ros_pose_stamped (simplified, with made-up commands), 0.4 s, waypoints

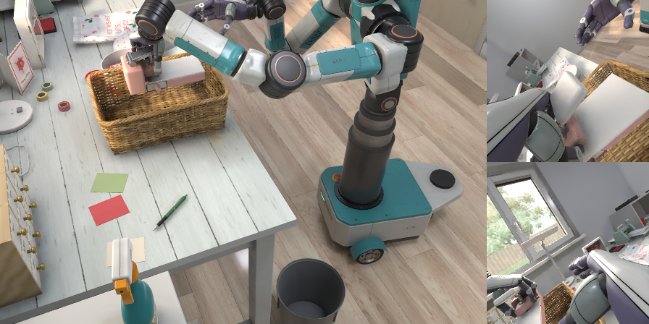R 561 -63 987, 68 70 -21, 73 -65 22, 93, tips 15 -10 122, 21 103 119, 4 105 123, -13 105 119, -28 101 98. L 720 89 960, 12 2 -99, -18 98 0, 47, tips 16 -17 122, 20 -79 123, 4 -79 122, -12 -79 120, -28 -96 102. Camera 664 1208 1670, -11 -70 -70, -99 17 -1
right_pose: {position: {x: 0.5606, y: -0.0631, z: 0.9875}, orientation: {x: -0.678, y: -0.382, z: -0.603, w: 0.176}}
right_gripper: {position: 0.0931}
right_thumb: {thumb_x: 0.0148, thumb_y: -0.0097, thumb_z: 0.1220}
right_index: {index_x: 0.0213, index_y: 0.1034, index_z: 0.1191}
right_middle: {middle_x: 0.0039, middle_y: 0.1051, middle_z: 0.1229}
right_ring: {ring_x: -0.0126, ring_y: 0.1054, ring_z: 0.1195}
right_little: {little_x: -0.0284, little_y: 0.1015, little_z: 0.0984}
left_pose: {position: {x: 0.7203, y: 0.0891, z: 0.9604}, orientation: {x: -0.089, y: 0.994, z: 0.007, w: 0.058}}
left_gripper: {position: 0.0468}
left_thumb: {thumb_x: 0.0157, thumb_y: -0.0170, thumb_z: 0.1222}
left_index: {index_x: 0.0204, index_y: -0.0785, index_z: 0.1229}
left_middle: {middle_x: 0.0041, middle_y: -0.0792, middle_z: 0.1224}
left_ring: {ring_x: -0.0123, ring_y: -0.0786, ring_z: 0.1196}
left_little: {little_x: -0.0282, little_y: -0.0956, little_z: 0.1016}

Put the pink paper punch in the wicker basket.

right_pose: {position: {x: 0.5598, y: -0.0627, z: 0.9880}, orientation: {x: -0.677, y: -0.383, z: -0.603, w: 0.176}}
left_pose: {position: {x: 0.7333, y: 0.0635, z: 0.9633}, orientation: {x: -0.095, y: 0.994, z: 0.007, w: 0.059}}
left_gripper: {position: 0.0319}
left_thumb: {thumb_x: 0.0147, thumb_y: -0.0443, thumb_z: 0.1141}
left_index: {index_x: 0.0201, index_y: -0.0603, index_z: 0.1204}
left_middle: {middle_x: 0.0040, middle_y: -0.0747, middle_z: 0.1213}
left_ring: {ring_x: -0.0124, ring_y: -0.0753, ring_z: 0.1193}
left_little: {little_x: -0.0273, little_y: -0.0925, little_z: 0.1032}
